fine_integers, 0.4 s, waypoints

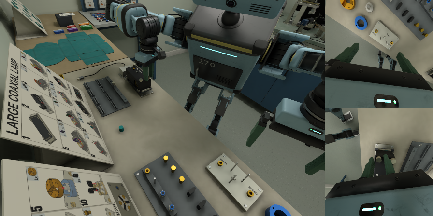R 406 -227 942, 1 1 -100, 100 -7 1, 27. L 617 273 1049, 0 0 -100, 0 -100 0, 110. Base. Camera 912 133 1349, -63 -34 -70, -52 85 6
40576,-22710,94186,22926,21472,128,2739,61747,27341,104867,-31371,-30,-18,11000,0,0,0

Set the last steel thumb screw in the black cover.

41752,-24968,96929,18893,25186,51,2739,61738,27340,104875,-31371,-28,-19,11000,-8,-4,-1
